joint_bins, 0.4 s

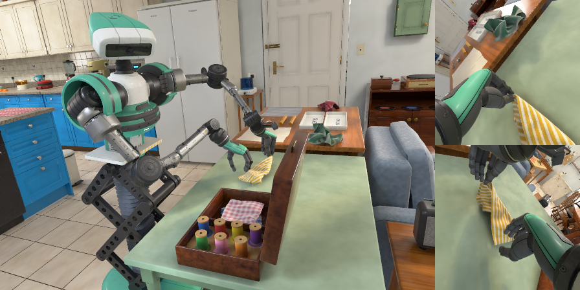R joints 40 3 -65 96 6 -82 47, 433 139 55, 2 0 -100, 93 37 1, 31, tips 15 24 125, 21 70 126, 4 70 125, -13 71 121, -28 73 110. L joints 100 49 -123 96 56 -79 127, 522 332 49, 0 0 -100, -36 -93 0, 0, tips 15 -39 125, 22 -51 126, 4 -47 126, -13 -47 122, -28 -49 109. Torso joints 269. Base. Camera 810 -987 564, -37 87 -32, 93 36 -9

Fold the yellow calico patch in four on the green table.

123 121 125 110 115 136 141 82 128 128 128 128 128 128 128 128 128 128 128 128 128 128 128 128 128 128 128 128 128 128 0 128 128 128 128 128 128 128 128 128 128 128 128 128 128 128 128 128 128 128
